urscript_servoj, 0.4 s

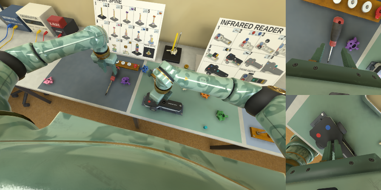R joints 66 14 -88 103 -155 111 168, 363 -4 852, 0 -1 -100, 90 -44 0, 8. L joints 58 53 -65 102 100 -106 -102, 457 292 873, 0 0 -100, 0 -100 0, 50. Torso joints 346. Base. Camera 123 16 1362, 43 11 -89, 25 -97 0
servoj([1.1602, 0.2476, -1.5436, 1.7956, -2.7131, 1.9354, 2.9317]) # right
rq_move(237) # right
servoj([1.0159, 0.9203, -1.1419, 1.7743, 1.7496, -1.8491, -1.7819]) # left
rq_move(140) # left
set_torso([0.346])
set_base([0.000, 0.000, 0.0000])

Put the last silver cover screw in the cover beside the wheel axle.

servoj([1.1657, 0.2488, -1.5417, 1.8015, -2.7105, 1.9412, 2.9320]) # right
rq_move(209) # right
servoj([0.9579, 0.8917, -1.1420, 1.7190, 1.6658, -1.7773, -1.8399]) # left
set_base([0.000, 0.000, 0.0001])
